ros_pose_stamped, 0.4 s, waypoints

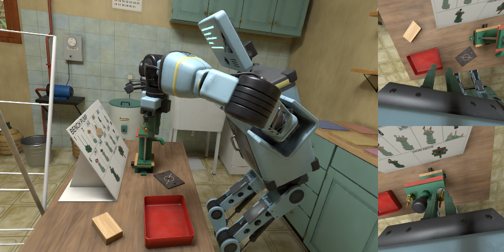R 522 -57 233, 0 0 -100, 0 -100 0, 16. L 496 238 272, 0 -1 -100, -41 -91 1, 25. Base. Camera 512 928 537, -18 -93 -32, -98 15 11
right_pose: {position: {x: 0.5225, y: -0.0573, z: 0.2328}, orientation: {x: -1.000, y: 0.000, z: -0.001, w: 0.000}}
right_gripper: {position: 0.0158}
left_pose: {position: {x: 0.4957, y: 0.2378, z: 0.2723}, orientation: {x: 0.978, y: -0.210, z: 0.004, w: 0.006}}
left_gripper: {position: 0.0248}
base: {forward: 0.0000, left: 0.0000, turn_left: 0.000}

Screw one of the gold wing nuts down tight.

right_pose: {position: {x: 0.5227, y: -0.0572, z: 0.2175}, orientation: {x: -1.000, y: 0.005, z: -0.003, w: 0.000}}
right_gripper: {position: 0.0001}
left_pose: {position: {x: 0.4949, y: 0.2380, z: 0.2716}, orientation: {x: 0.978, y: -0.210, z: 0.004, w: 0.006}}
base: {forward: 0.0002, left: 0.0004, turn_left: 0.000}
